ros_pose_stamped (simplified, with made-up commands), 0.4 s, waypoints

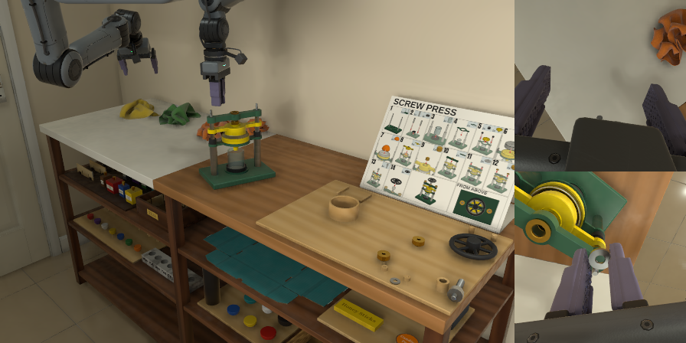R 422 -21 274, 0 0 -100, -100 8 0, 21. L 608 324 320, 54 16 -83, 31 -95 2, 94. Base. Camera -896 -480 648, 89 23 -40, 24 -97 -2
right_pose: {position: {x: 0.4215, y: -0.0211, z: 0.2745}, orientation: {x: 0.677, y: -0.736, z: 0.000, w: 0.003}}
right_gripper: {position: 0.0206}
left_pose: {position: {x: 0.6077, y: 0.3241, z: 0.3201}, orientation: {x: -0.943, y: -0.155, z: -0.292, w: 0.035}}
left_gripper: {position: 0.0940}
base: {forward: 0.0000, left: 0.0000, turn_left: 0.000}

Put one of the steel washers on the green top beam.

right_pose: {position: {x: 0.4368, y: 0.0095, z: 0.2650}, orientation: {x: 0.705, y: -0.709, z: 0.000, w: 0.000}}
right_gripper: {position: 0.0003}
left_pose: {position: {x: 0.6078, y: 0.3239, z: 0.3199}, orientation: {x: -0.944, y: -0.159, z: -0.288, w: 0.032}}
base: {forward: 0.0001, left: 0.0003, turn_left: 0.000}
